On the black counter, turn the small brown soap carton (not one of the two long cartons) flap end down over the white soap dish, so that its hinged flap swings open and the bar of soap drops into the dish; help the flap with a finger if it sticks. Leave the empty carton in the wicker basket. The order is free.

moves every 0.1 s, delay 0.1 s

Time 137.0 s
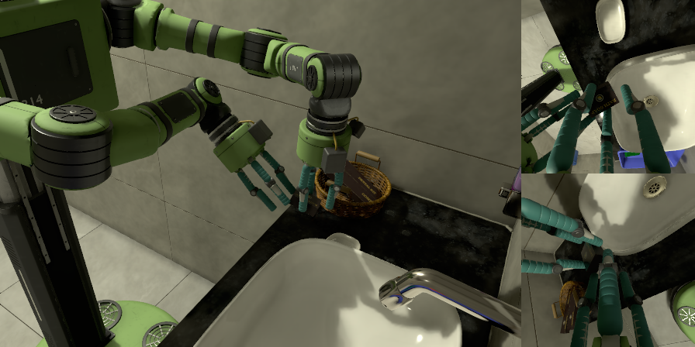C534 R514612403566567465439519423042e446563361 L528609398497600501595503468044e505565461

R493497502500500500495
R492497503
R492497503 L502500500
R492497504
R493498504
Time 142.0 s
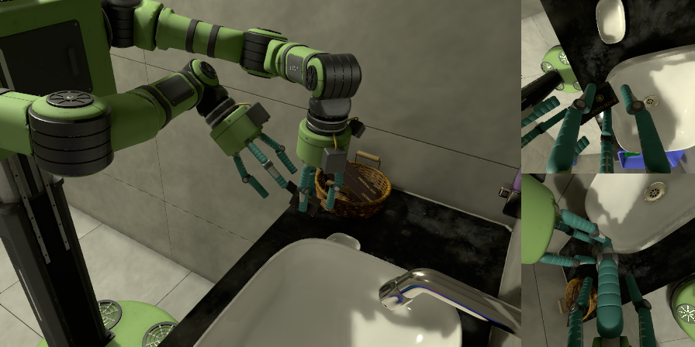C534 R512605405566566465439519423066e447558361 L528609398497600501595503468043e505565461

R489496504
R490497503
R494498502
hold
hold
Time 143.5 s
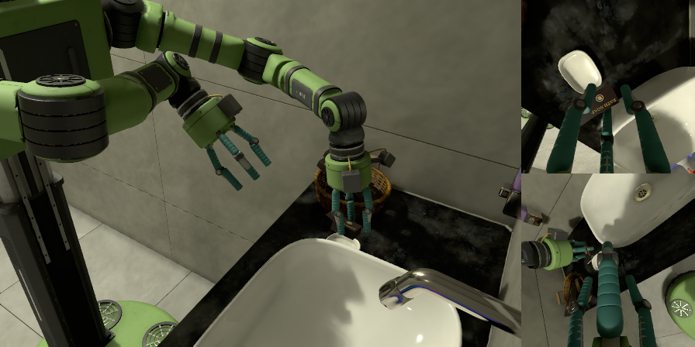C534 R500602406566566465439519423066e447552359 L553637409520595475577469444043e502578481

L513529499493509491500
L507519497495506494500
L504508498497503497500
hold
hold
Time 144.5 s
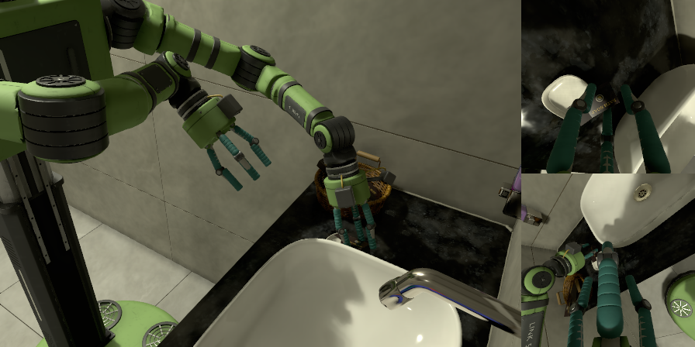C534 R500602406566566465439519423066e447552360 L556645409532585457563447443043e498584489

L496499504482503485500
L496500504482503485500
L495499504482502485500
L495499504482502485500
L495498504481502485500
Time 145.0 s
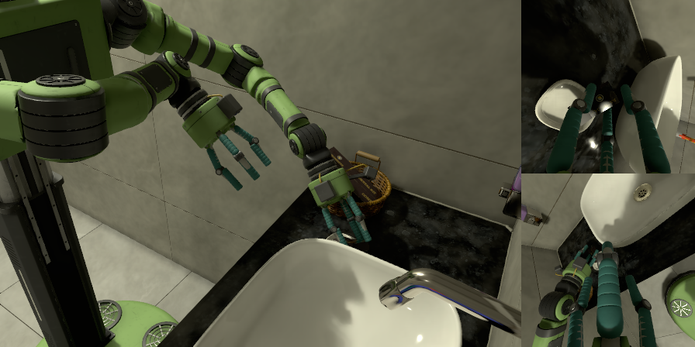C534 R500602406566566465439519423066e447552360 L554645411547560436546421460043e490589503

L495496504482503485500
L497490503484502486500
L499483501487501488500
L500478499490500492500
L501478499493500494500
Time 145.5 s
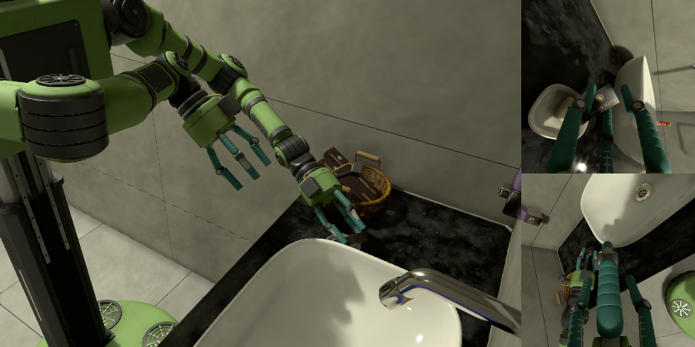C534 R500602406566566465439519423066e447552360 L553640412554534423528406479043e481597507

L501485499
hold
hold
hold
L505497501504499502500
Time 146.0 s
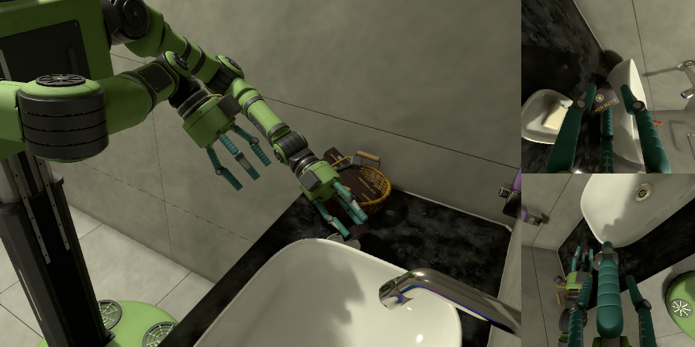C534 R500602406566566465439519423066e447552360 L553636412555530422526405482043e480597508

L510494503508499504500e510488500
L516491508514498506500e518477501
R500501500 L517492515517498508500e521469503
L518491523519498508500e521464505
L517492529520498508500e518464506
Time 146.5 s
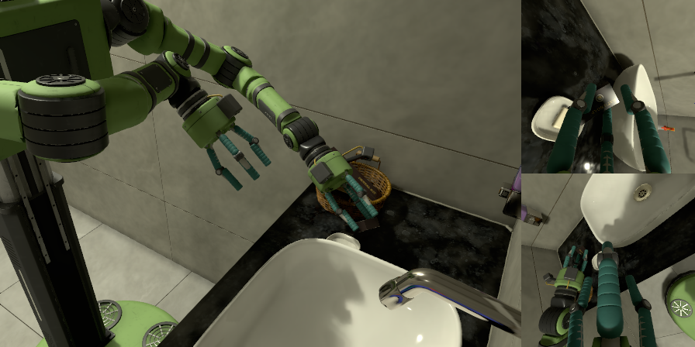C534 R500602406566566465439519423066e447552360 L559633416554549431534413465043e487587509

L515494534520498508500
L514495538520498509500
L513497541519498509500
L512498543519498509500
L511501543520497508500
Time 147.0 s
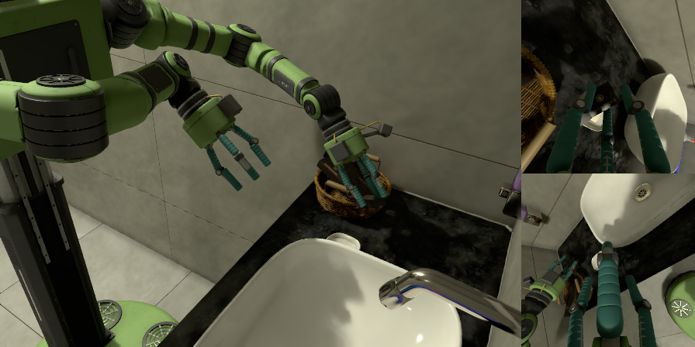C534 R500602406566566465439519423066e447552360 L566631433547574452546433442043e491576511

L511502543520497508500
L510504540520497508500
L510506538519498508500
L509508534519498508500
L508509530519498508500
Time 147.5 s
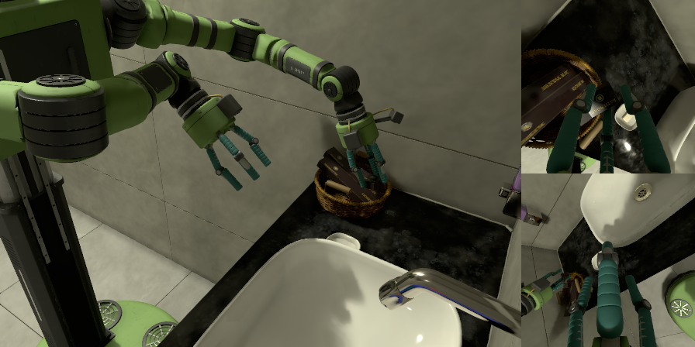C534 R500602406566566465439519423066e447552360 L571633451539590478555459427043e494573507

L506509521514498506500
L505507513509499503500
L503505507
hold
hold
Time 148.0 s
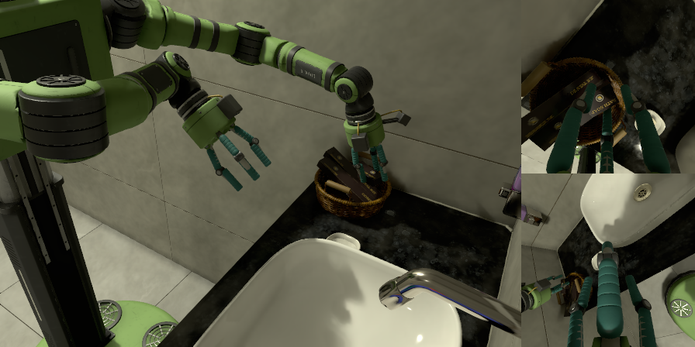C534 R500602406566566465439519423066e447552360 L573635457534594491558472423043e497574503

hold
hold
L502511499
L503520499
L504526499
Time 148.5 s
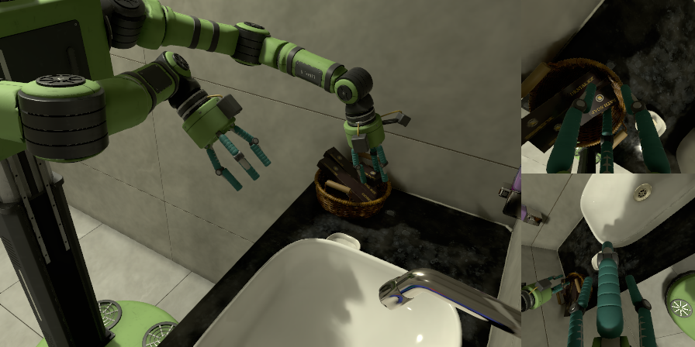C534 R500602406566566465439519423066e447552360 L573639457534594491558472423043e497575501

L504521499
L503515499500500500500
L501510500
hold
hold
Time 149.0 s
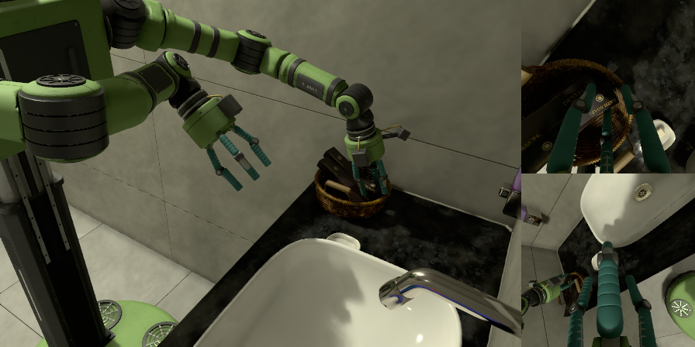C534 R500602406566566465439519423066e447552360 L574645457534594491558472423043e497578498

hold
L500500500500500500515
hold
hold
hold
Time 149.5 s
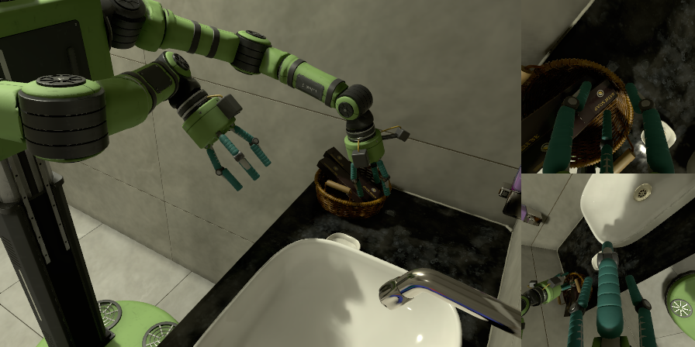C534 R500602406566566465439519423066e447552360 L574645457534594491558472423058e497578499

L500498500
L498488501
L496475501
L493458502
L491447502500500500516
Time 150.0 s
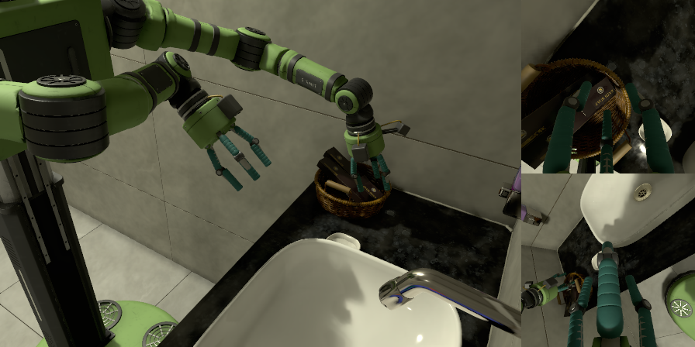C534 R501602406566566465439519423066e447552360 L573638457534594492558472423058e497575502

L490439502
L489440502500500501528
L491448502
L493459502
L496476501
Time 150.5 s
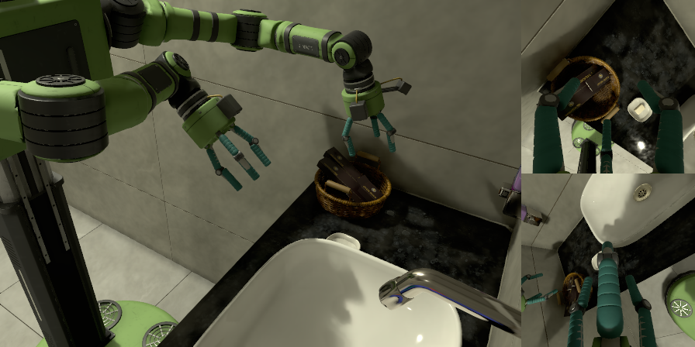C534 R500602406566566465439519423066e447552360 L569614458534594492558472423090e496566508

hold
L500499500500500500500
hold
hold
L500500500
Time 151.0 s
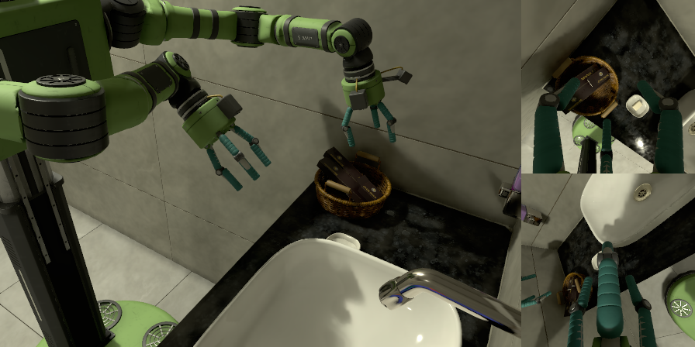C534 R500602406566566465439519423066e447552360 L568611458534594491558472423090e496565508

hold
hold
hold
hold
hold
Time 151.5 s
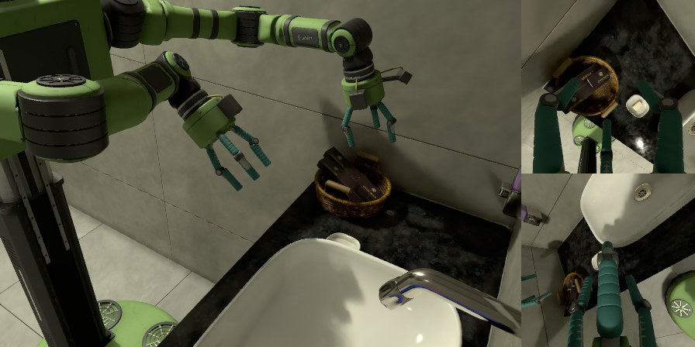C534 R500602406566566465439519423066e447552360 L568611458534594492558472423090e496565508

hold
hold
hold
hold
hold
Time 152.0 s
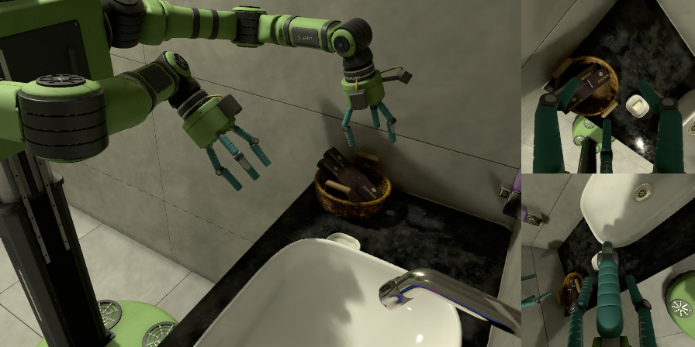C534 R500602406566566465439519423066e447552360 L568611458534594491558472423090e496565508

hold
hold
hold
hold
hold
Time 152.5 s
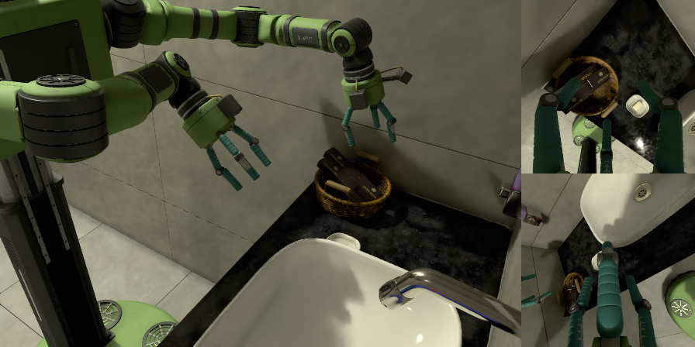C534 R500602406566566465439519423066e447552360 L568611458534594491558472423090e496565508

done
